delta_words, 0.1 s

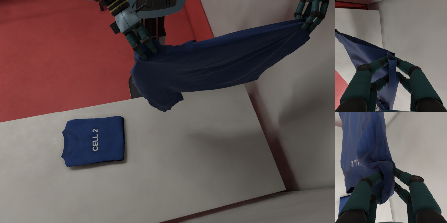R -31 583 435, 55 63 -54, 0 -66 -75, 0, tips 18 -8 132, 19 7 133, -19 7 132, -19 -5 132. L 498 582 556, -10 69 -72, 15 -70 -70, 0, tips 19 5 132, 19 -10 132, -19 1 129, -19 14 130. Base. Camera 1362, 5 93 38, 100 -5 0

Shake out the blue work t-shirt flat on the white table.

R left 6 down 41 away 21 tipaway 0t501528482i500460470m500462471r500536471 L left 6 down 42 away 22 ccw 1t500473483i500539471m500528477r500469481 B500500500
